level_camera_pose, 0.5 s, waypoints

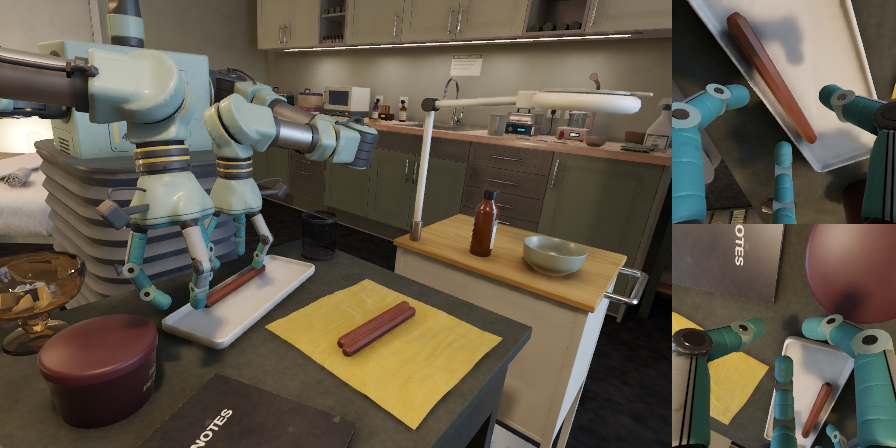R -172 245 437, 15 98 -14, -71 21 67, 37, tips 0 -27 146, 23 13 146, -23 13 146. L -165 293 668, 0 100 0, 92 0 -40, 67, tips 0 42 146, 35 -21 147, -35 -21 147. Base. Camera 1114, 2 31 95, 100 -5 0
R457561359515598486429521567037t500500500i500500500m500500500 L459573417500600500592500460067t500500500i500500500m500500500 B500500500

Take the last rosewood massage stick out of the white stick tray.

L458577417500600501592500460050t500490500i491506499m508506499
